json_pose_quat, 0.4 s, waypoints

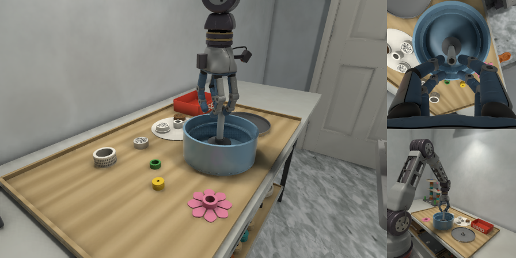R 768 156 154, 0 0 -100, -88 47 0, 24, tips 19 -20 147, 18 20 147, -18 19 147, -18 -19 146. Base. Camera 509 640 362, 50 -75 -44, -83 -56 1
{"arm": {"position": [0.768, 0.156, 0.154], "rotation": [0.002, 0.512, -0.859, 0.000], "gripper": 0.024, "thumb": [0.019, -0.020, 0.147], "index": [0.018, 0.020, 0.147], "middle": [-0.018, 0.019, 0.147], "ring": [-0.018, -0.019, 0.146]}, "base": [0.000, 0.000, 0.000]}

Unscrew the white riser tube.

{"arm": {"position": [0.777, 0.142, 0.153], "rotation": [0.002, 0.070, -0.998, -0.002], "gripper": 0.023, "index": [0.018, 0.020, 0.146], "middle": [-0.018, 0.019, 0.146]}}
